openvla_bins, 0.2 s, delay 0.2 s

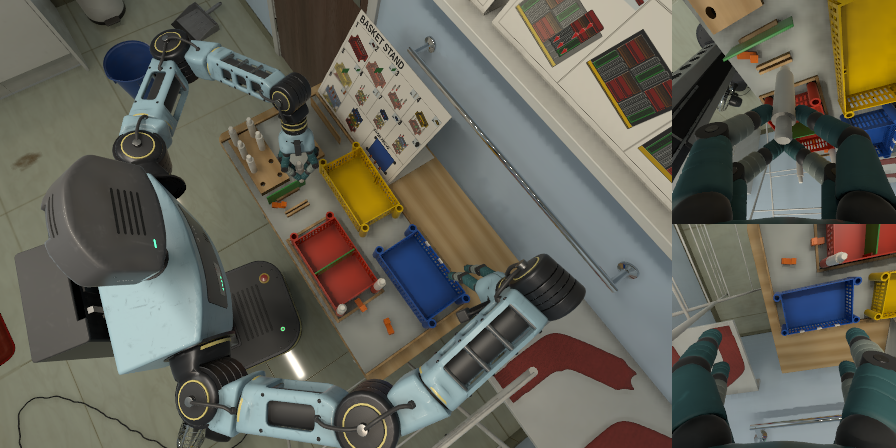R 271 152 696, -4 31 95, -39 -88 27, 112, tips 19 -66 131, 19 66 131, -19 66 131, -19 -66 131. L -92 -136 938, 2 63 78, 99 -13 9, 16, tips 18 16 131, 19 -17 131, -19 -6 129, -19 7 128. Base. Camera 1066, 4 -31 -95

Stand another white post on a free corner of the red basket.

128 128 128 128 128 128 255 128 128 128 128 128 128 128 128 128 128 128 128 147 153 132 129 130 134 4 128 129 128 128 127 129 128 127 128 128 129 129 128 128 128
